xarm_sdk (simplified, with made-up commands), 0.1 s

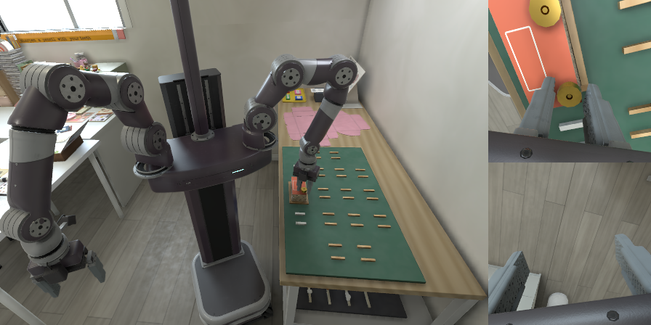R 341 -410 1034, 0 0 -100, 0 100 0, 94. L 108 368 877, -1 0 -100, 76 65 0, 33. Base. Camera 792 -99 1621, -77 23 -59, 33 94 -5
right.set_servo_cartesian([340.7, -410.3, 1033.8, 180.0, -0.1, -180.0])
right.set_gripper_position(850)
left.set_servo_cartesian([107.7, 367.6, 877.0, -179.8, -0.3, 130.3])
left.set_gripper_position(297)
base.move(0.0, 0.0, 0.0)

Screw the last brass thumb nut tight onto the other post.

right.set_servo_cartesian([340.7, -410.3, 1033.8, 180.0, -0.2, -180.0])
left.set_servo_cartesian([107.9, 367.4, 877.0, -180.3, -0.4, 157.3])
base.move(-0.1, 0.1, 0.0)
